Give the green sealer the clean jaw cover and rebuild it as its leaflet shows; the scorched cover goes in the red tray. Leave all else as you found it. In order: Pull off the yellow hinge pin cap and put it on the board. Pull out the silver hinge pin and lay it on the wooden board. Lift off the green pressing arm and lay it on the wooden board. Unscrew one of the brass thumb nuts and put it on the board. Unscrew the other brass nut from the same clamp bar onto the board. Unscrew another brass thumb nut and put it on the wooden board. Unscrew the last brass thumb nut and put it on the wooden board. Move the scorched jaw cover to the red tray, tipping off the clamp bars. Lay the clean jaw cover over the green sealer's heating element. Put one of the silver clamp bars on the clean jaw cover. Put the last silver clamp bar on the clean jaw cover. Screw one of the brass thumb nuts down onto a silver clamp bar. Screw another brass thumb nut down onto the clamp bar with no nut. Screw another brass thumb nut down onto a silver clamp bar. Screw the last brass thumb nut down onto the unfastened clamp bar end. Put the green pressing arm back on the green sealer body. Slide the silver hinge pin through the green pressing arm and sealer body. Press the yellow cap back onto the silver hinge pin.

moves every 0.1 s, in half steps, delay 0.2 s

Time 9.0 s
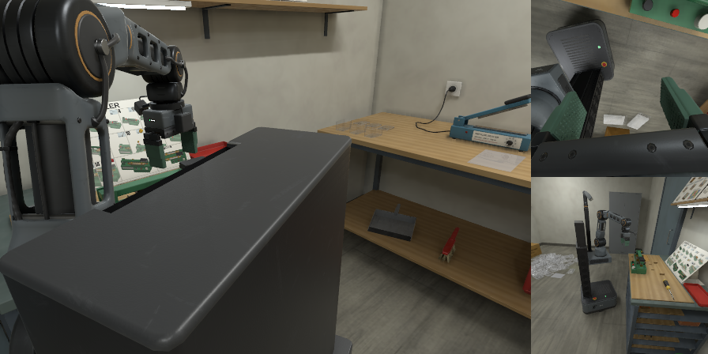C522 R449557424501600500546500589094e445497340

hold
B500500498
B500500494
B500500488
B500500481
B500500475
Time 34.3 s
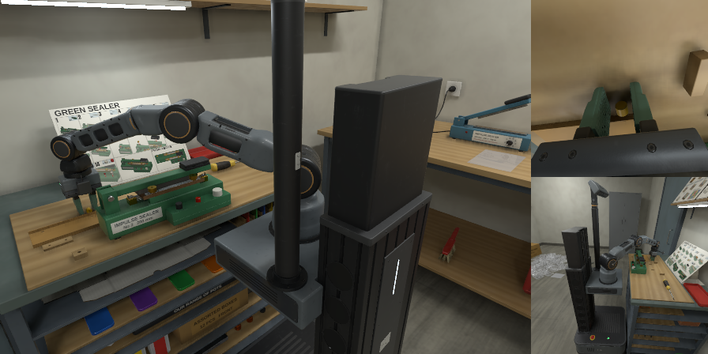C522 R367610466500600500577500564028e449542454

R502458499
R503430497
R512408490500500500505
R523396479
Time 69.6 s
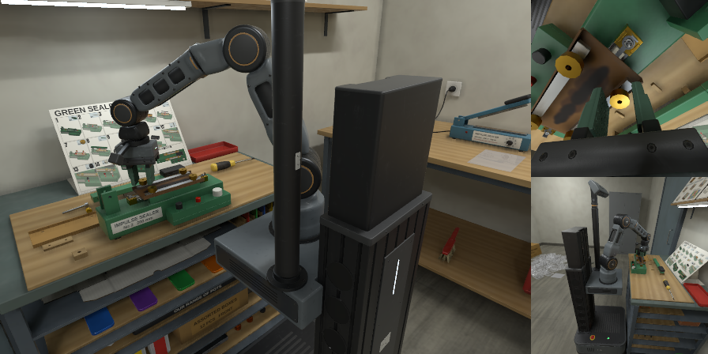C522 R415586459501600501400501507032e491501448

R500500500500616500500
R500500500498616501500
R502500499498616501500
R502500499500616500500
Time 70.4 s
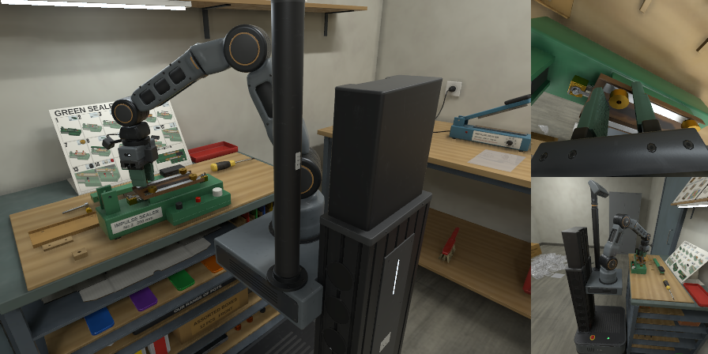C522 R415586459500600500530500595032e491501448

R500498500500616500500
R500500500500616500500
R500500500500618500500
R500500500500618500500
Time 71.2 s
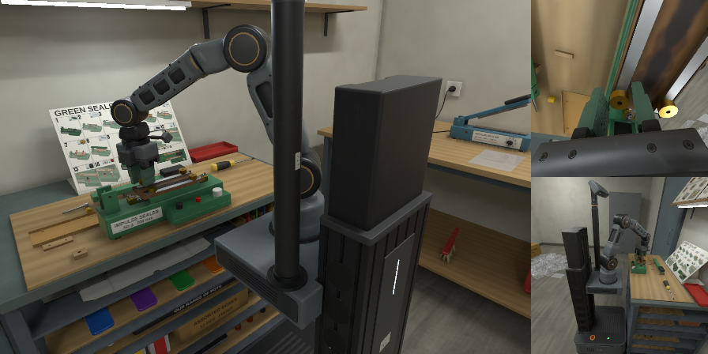C522 R415586459500600501586500449032e491501448

R502500499500608500481
R500500500500566500500
R500500500500522500500
hold
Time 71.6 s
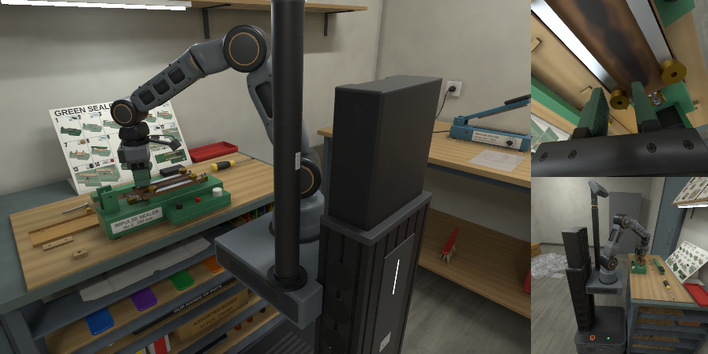C522 R415586459500600501526501403032e491501448

hold
hold
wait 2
R501498502500450500500
R501498502500400500500
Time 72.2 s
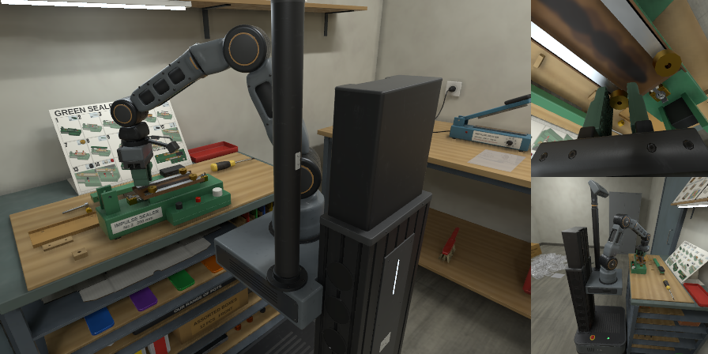C522 R415586459500600501507501400022e491501448

R500498500500386500500
R500500500500384500500
R500500500500384500500
R500500500500384500500
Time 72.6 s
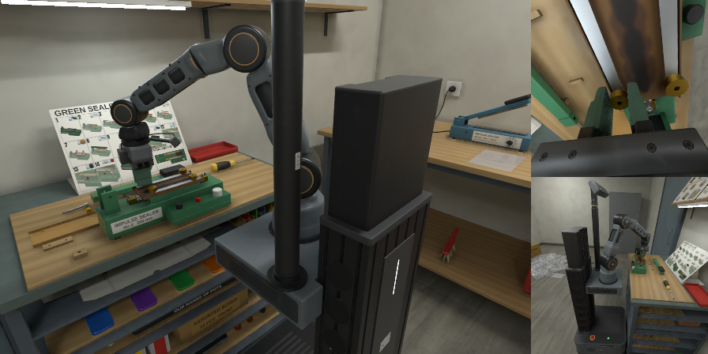C522 R415586459500600501562500422022e491501448

R500500500500384500500
R500500500500384500500
R500500500500384500500
R500500500500382500500
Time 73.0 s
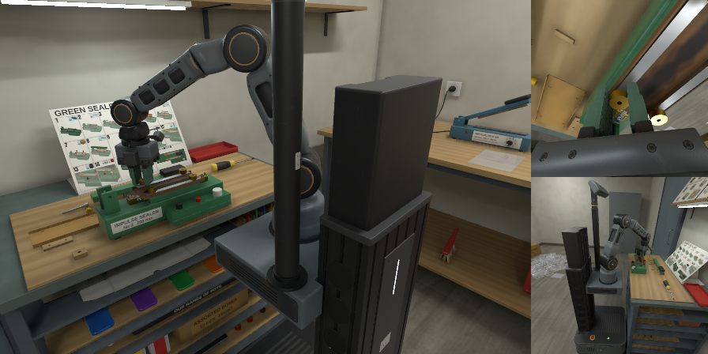C522 R415586459500600501599500488022e491501448

R500500500500382500500
R500500500500384500500
R500500500500384500500
R502500501500384500500
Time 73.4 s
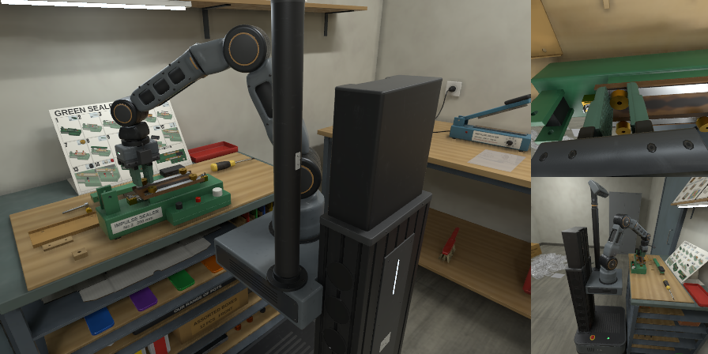C522 R415586459500600500562500578022e491501448

R502500501500384500500
R502500501500384500500
R502500501500384500500
R502500501500382500500
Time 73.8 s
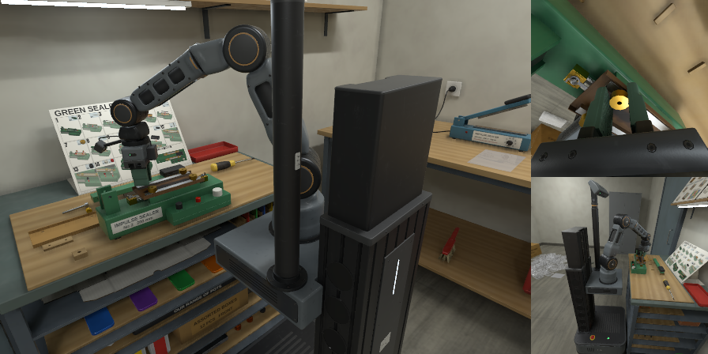C522 R415586459500600500478500598022e491501448

R501500502500382500500
R501500502500384500500
R501500502500384500500
R501500502500384500500
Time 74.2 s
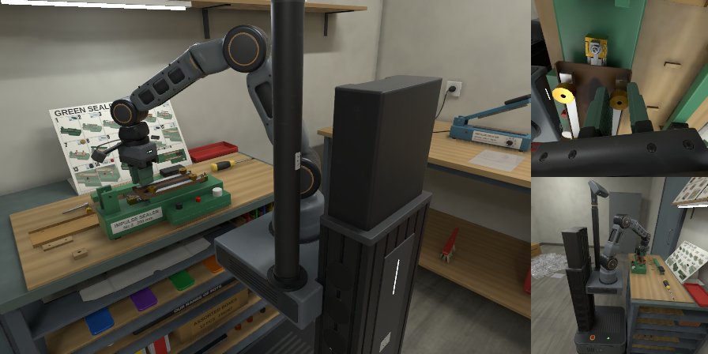C522 R415586459501600500410500543022e491501448

R501500502500384500500
R501500502501384502500
R501500502501382502500
R501500502500390500500
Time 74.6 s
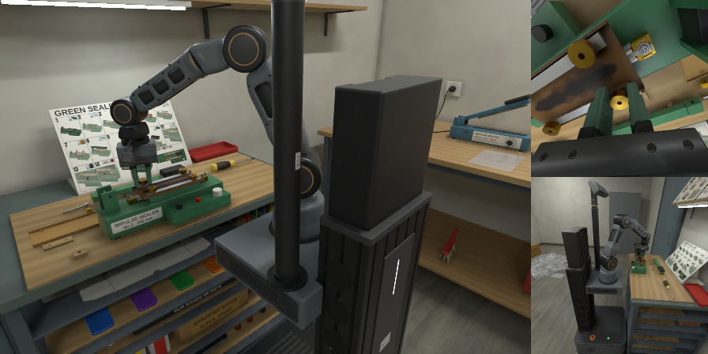C522 R415586459501600500410501457022e491501448

R500498500500434500500
R500496500500478500500
hold
hold
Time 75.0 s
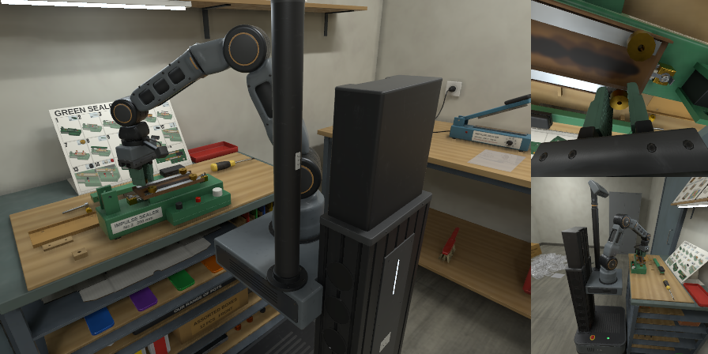C522 R415586459500600500462501407022e491501448

hold
R500486500500504500500
R501468502500512500500
R501448504500538500500
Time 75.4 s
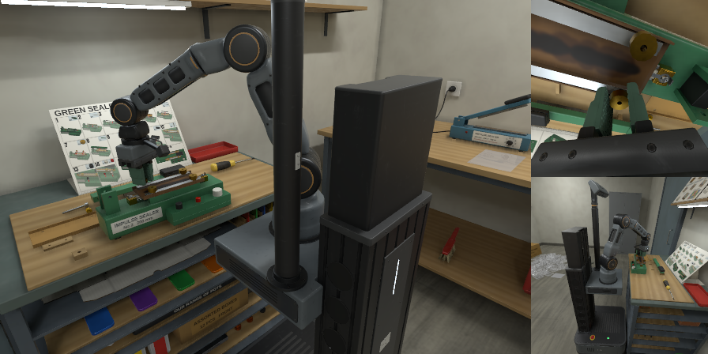C522 R415585459501600500463501407022e491501448

R498436509500566500500
R494446521500586500500
R489472534500598500500
R486518550499602498500
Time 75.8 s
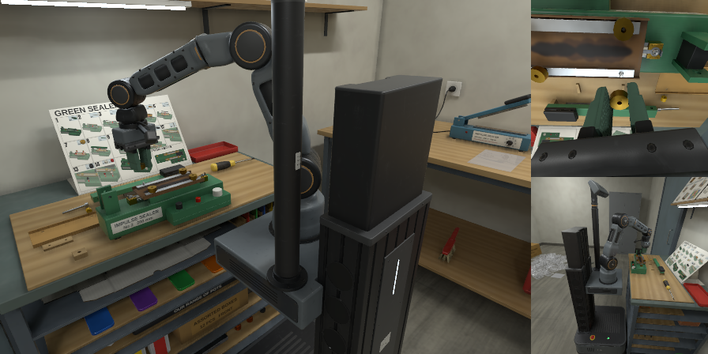C522 R415573461500600500432500427022e494499447

R482558560500602500500
R484584553500602500500
R489594541500600500500
R493600527502598499500
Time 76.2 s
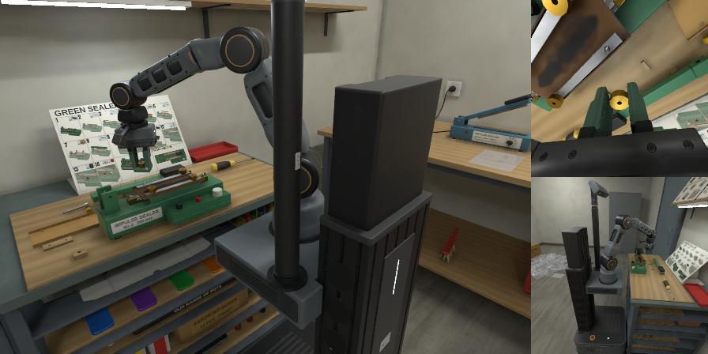C522 R411580472501600500400501496022e490502451

R494598516502594499500
R498582507501576502500
R501560504501554502500
R501538502500528500500
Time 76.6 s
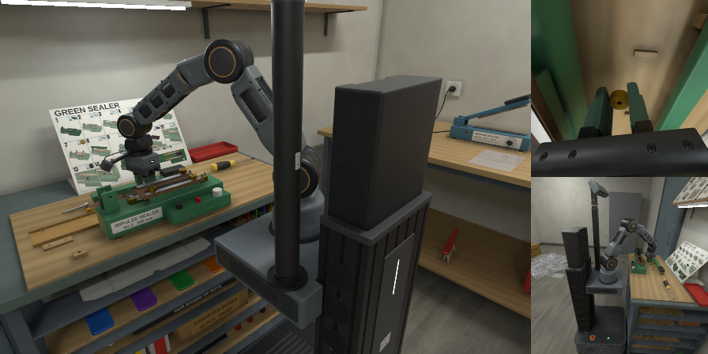C522 R410602477501600500423501564022e480507456

R500524500500508500514
R500510500500502500509
hold
hold
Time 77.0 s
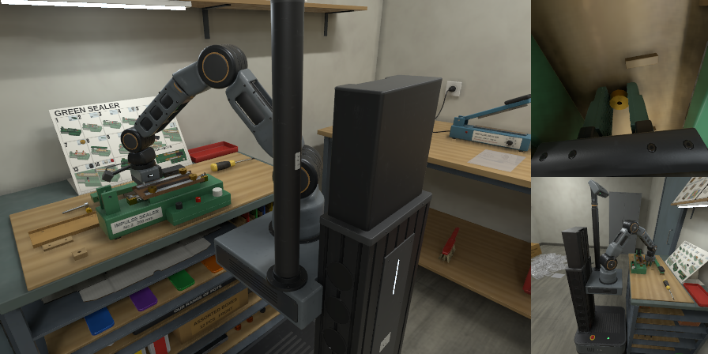C522 R410609477500600500436500577022e476510457

hold
hold
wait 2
R500486500
R500470500500506500500
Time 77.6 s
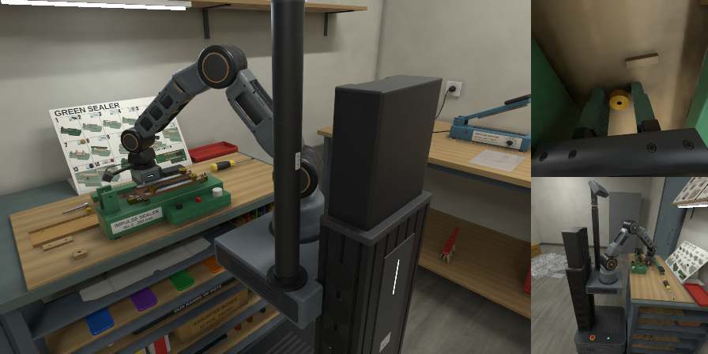C522 R410609477501600500436500577031e475510457

R500454500500536500500
R502442499500570500500
R504434499500590500500
R504430501500600500500
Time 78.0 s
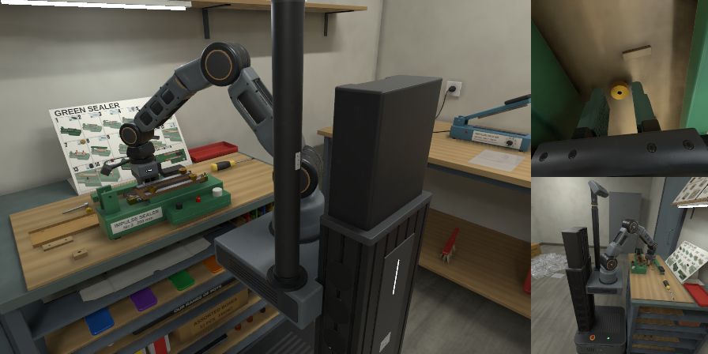C522 R410603477500600500446500584031e478508456

R506432500500604500500
R511436501498606501500
R513440500498606501500
R515442500499604498504
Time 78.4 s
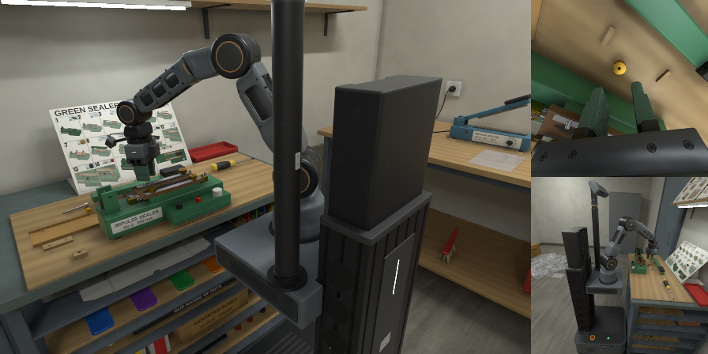C522 R411588477500600500517500598031e485504454

R517448501499604498500
R521452502500606500500
R525458501500606500500
R531464499498604501500
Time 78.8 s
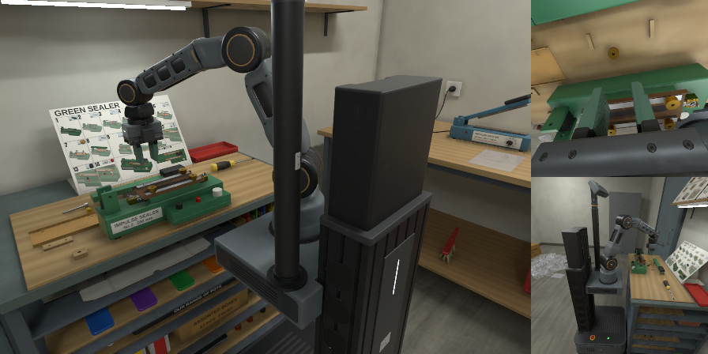C522 R414575478500600500584500555034e491501453

R538472501498604501500
R545480503499606498500
R553492503499606498500
R557506502500604500500
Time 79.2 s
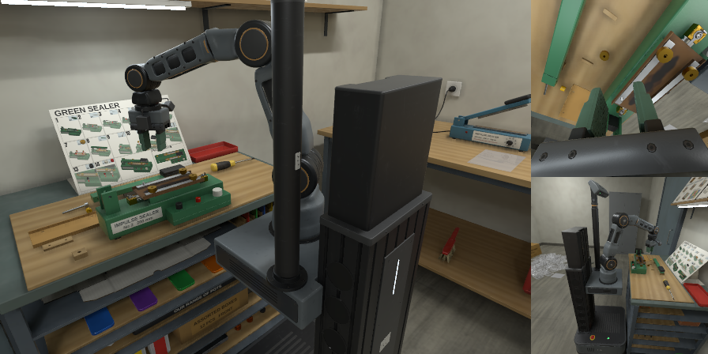C522 R421567478499600500597501477035e499498450

R555522502500604500500
R547538503499604498500
R532548501499596498500
R517548501500586500500
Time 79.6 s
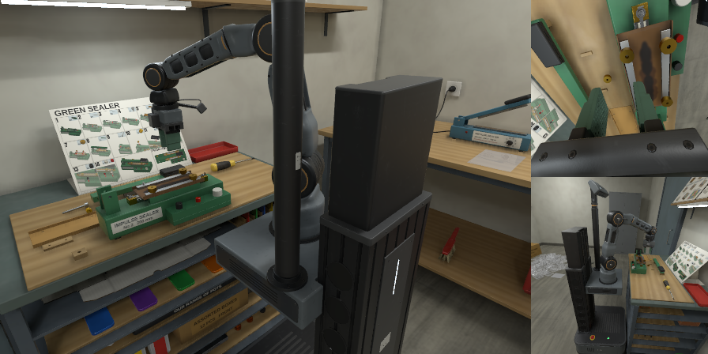C522 R433568478499600501550501414035e509496448

R508538500500562500500
R502524499500538500500
R500512500500518500500
hold
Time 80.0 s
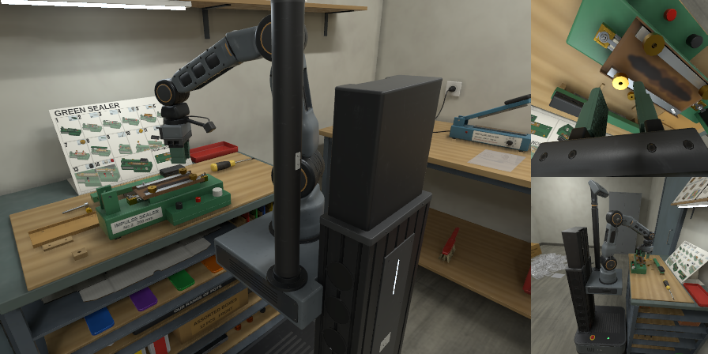C522 R438578479500600500489500401035e510496448

hold
hold
R499510498500498500496
R501522498
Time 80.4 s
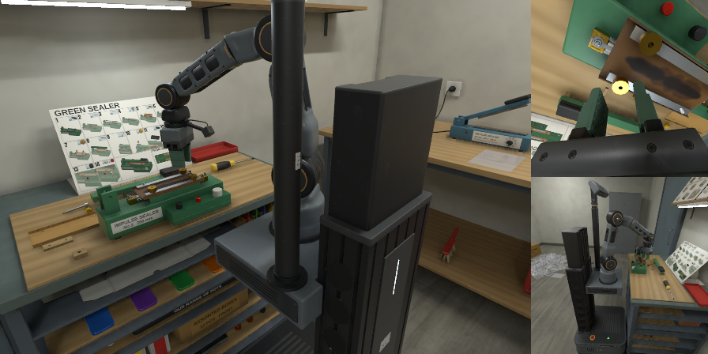C522 R438580479500600500481501402035e509496448

R499528498
R500524500500500500506
R500514500
hold
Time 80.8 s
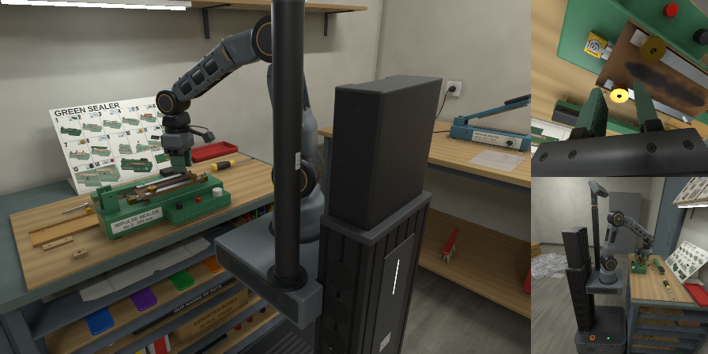C522 R438584478500600500482500402035e508496448

R500500500
R500500500500500500482
hold
hold
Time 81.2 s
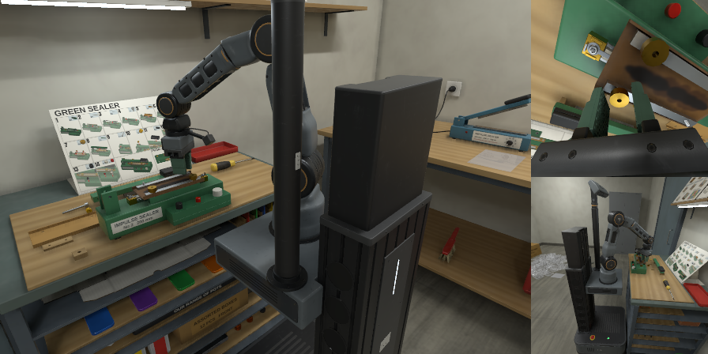C522 R438586478500600500482500402027e507496449

hold
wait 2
R500500500501450502500
R500500500501400502500
R500500500500386500500
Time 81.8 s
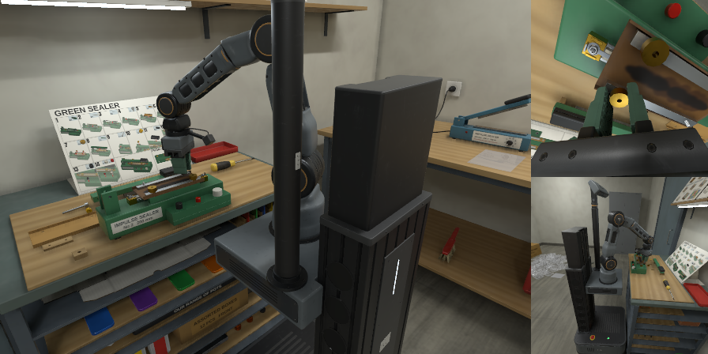C522 R438586478500600500482501402022e507496449

R500500500500384500500
R500500500500382500500
R500500500500384500500
R500500500501384502500
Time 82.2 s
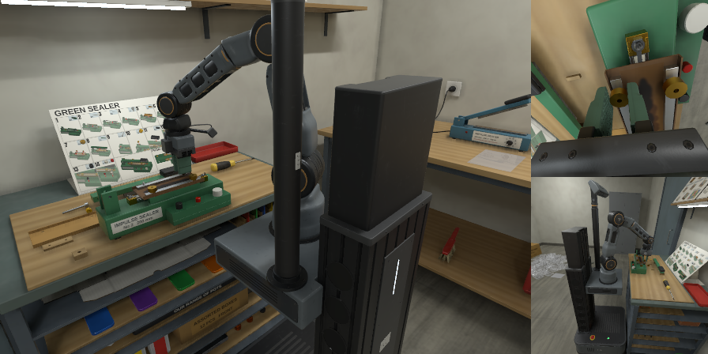C522 R438586478500600500560500420022e507496449

R500500500501384502500
R500500500502384501500
R500500500502382501500
R500500500500382500500
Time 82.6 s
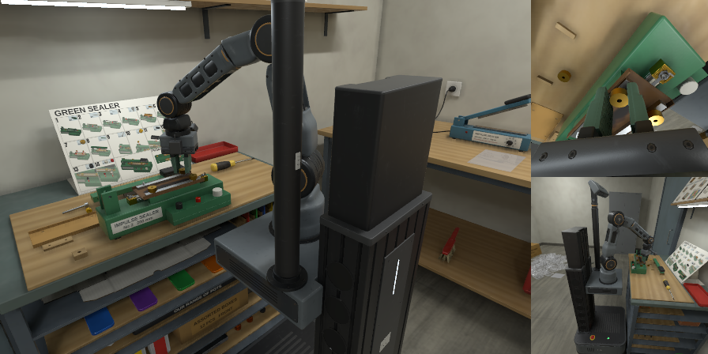C522 R438586478500600500600500508022e507496449

R500500500500384500500
R500500500500384500500
R500500500500384500500
R500500500500384500500
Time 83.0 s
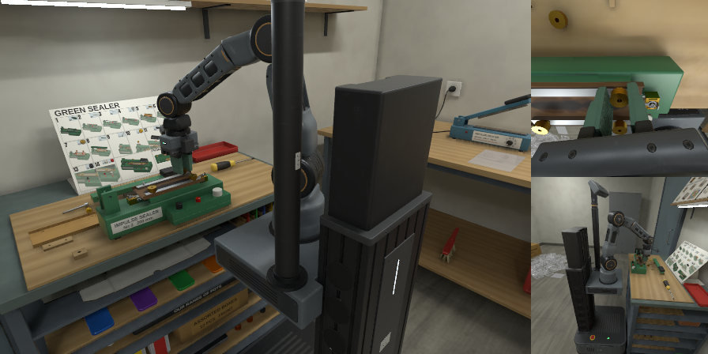C522 R438586478500600500564500576022e507496449

R500500500500384500500
R500500500501382502500
R500500500501382502500
R500500500502384501500
